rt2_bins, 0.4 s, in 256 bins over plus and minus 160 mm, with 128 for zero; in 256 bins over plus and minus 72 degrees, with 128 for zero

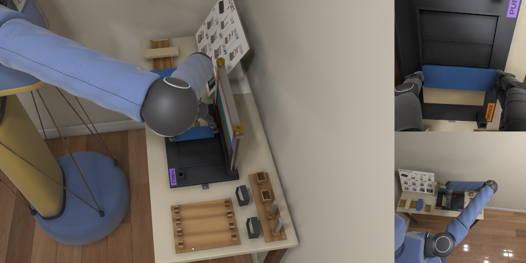R 628 -262 906, -1 0 -100, -100 8 1, 152, tips 0 -92 177, 15 85 178, -15 85 178. Base. Camera 455 -1075 2066, 13 57 -81, 97 -22 0

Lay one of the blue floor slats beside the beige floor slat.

0 128 128 123 128 128 128 22 128 128 128 128 128 128 128 128 128 128 128 128
